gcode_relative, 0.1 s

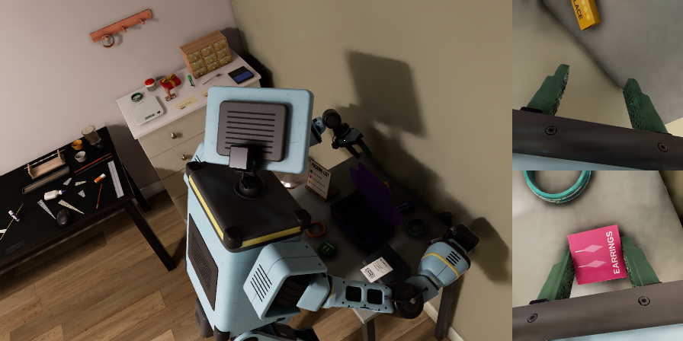R 621 -205 16, 8 49 -87, 98 -19 -2, 51. L 636 249 117, 32 -50 -80, -27 76 -59, 63. Base. Camera -86 -811 1392, 17 70 -70, 87 -44 -22

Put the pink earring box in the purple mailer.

T1 G91 G1 X0.0 Y0.0 Z0.0 A0.0 B0.0 C0.0 S47.9
T2 G91 G1 X0.0 Y-12.3 Z-3.3 A-1.8 B4.1 C3.6 S62.8
